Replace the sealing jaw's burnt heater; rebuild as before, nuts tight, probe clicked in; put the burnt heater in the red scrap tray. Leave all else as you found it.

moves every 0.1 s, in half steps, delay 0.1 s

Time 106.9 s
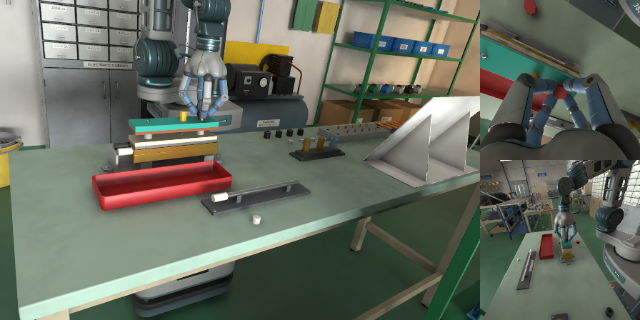C523 R483561476500600500594500534023t500480655i521500656m500521657r479500656e438472527

R502498500500376502500
R502498500500376502500
R502498502500378500500
R500498502500378500500
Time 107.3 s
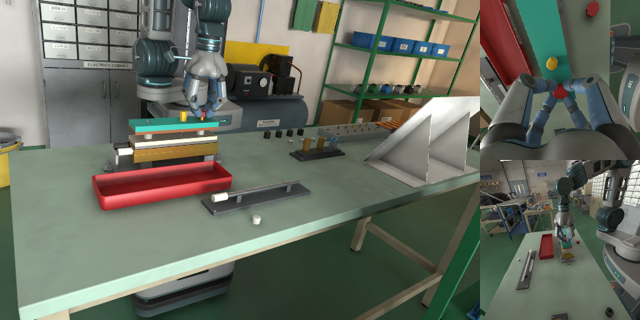C523 R483561475500600500533500594023t500480655i521500656m500521657r480500656e438472526

R500498500498386500500
R500498500498426500500
Rt500520488i464500475m500464474r535500475
R500498500500496500500
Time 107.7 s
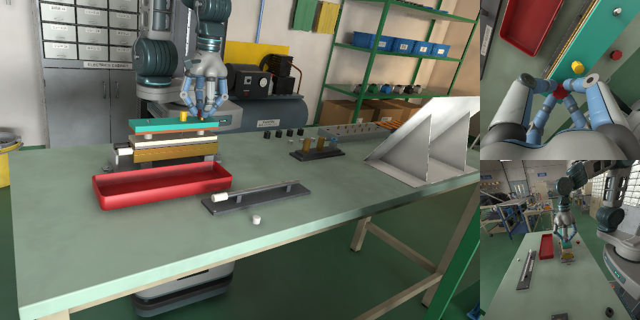C523 R483561476500600500460500592023t500480655i521500656m500521657r480500656e438472526

R500498500500500500500
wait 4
R500496500
hold
hold
Rt500510495i480500489m500480489r519500489
Rt500499500i499500500m500499500r499500500
Rt500498500i502500500m500502500r498500500
R500496500500508500500t500496500i504500500m500504500r496500500
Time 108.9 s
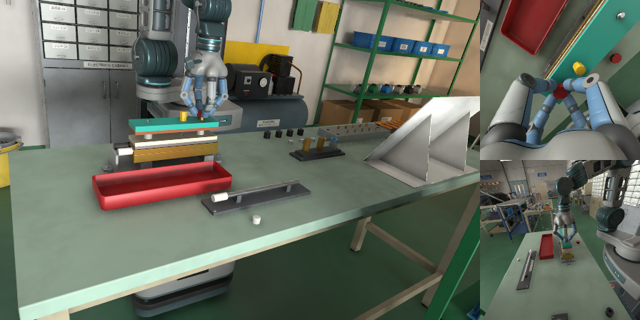C523 R483561476500600500458500591025t500479656i522500657m500522657r479500656e438472526

R500498500500548500500t500497500i504500500
R500500500500590500500
R500500502500612500500t500498500i503500500m500503500r497500500
R500500502500618500500t500497501i503500500m500503500r496500500e496500497
